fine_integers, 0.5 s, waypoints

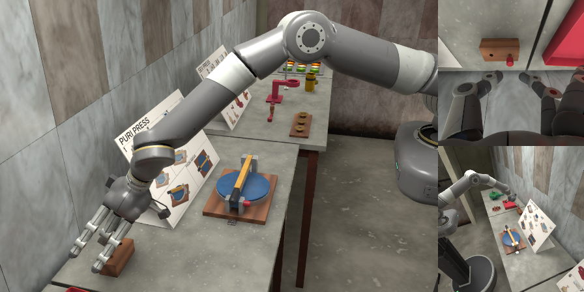R 809 317 131, 47 7 -88, -4 100 5, 33, tips 0 -29 176, 30 125 157, 0 27 178, -30 125 157. Base. Camera 284 984 784, 30 -84 -46, -94 -33 -1
80869,31681,13067,-386,26451,870,3251,0,-2897,17577,3034,12479,15696,0,2684,17784,-3034,12455,15678,0,0,0

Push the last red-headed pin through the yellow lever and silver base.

81950,31811,8935,-377,26454,869,2254,0,-2097,17577,3034,12473,15706,0,1934,17784,-3034,12461,15671,11,0,0
